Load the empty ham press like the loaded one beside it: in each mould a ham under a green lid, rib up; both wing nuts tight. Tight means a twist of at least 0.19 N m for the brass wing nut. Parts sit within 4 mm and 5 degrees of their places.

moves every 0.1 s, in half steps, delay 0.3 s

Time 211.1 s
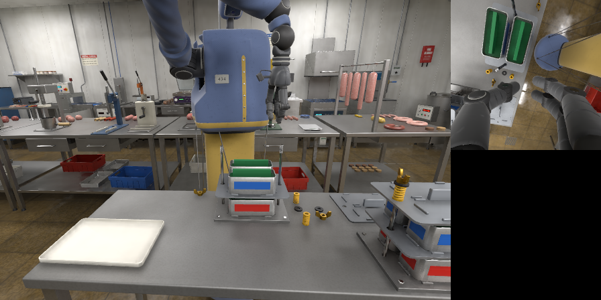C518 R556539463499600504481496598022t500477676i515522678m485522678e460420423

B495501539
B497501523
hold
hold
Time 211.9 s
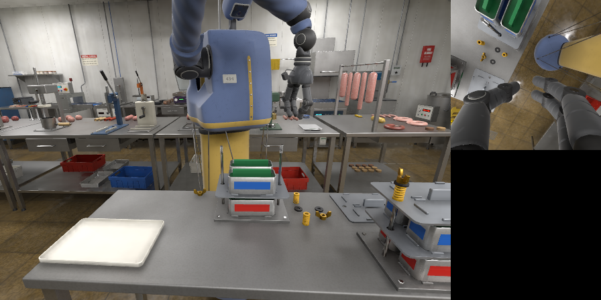C518 R573539476498600503465496593022t500477676i515522678m485522678e486420420

R511492498
R520490490
R537504480500502500500
R553526472500504500500
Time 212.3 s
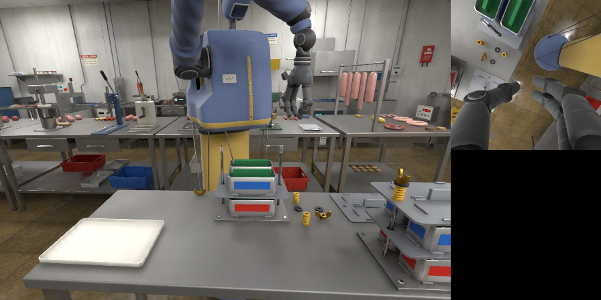C518 R573539476498600503465496593022t500477676i515522678m485522678e486420420

R565548466500508500500
R571560461500510500500
R570566459498510499500e554546495
R569568461498512499500
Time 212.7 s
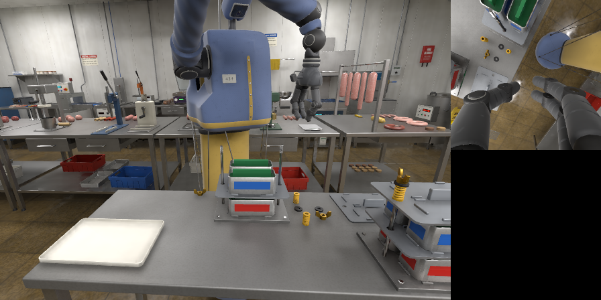C518 R583543469498600504468495595022t500477676i515522678m485522678e493424420

R567570463498512499500
R569570461498514499500
R569570461498514499500
R569570461497514498500
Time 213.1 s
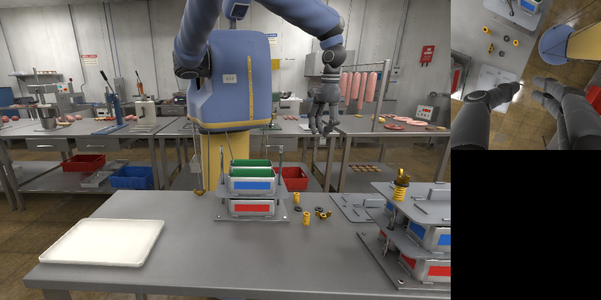C518 R598558460498600505476495597022t500477676i515522678m485522678e505435419

R570570462497514498500
R570570462500514497500e551556508
R569570461500514497500
R569568461497514498500
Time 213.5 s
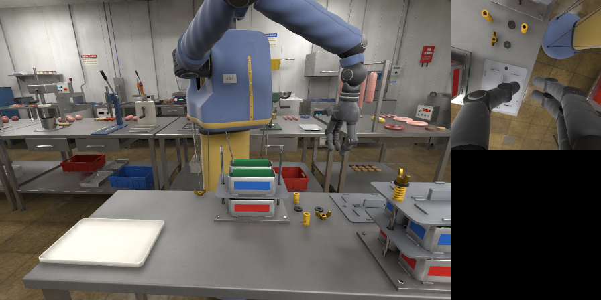C518 R611571453498600505485495599022t500477676i515522678m485522678e514444419

R570568459497512498500
R570566462498512499500
R565564463498510499500
R555562469497508498500
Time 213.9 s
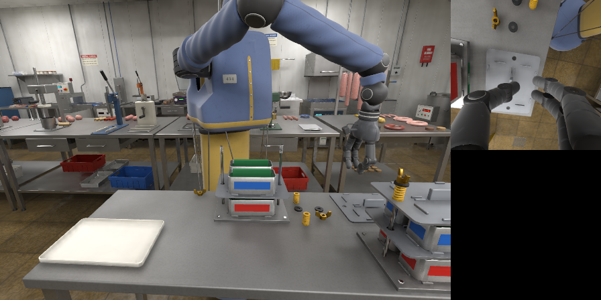C518 R627588443499600506495494600022t500477676i515522678m485522678e529459423

R537556477497506498500
R520542490
R508522496
R502506501500500497500
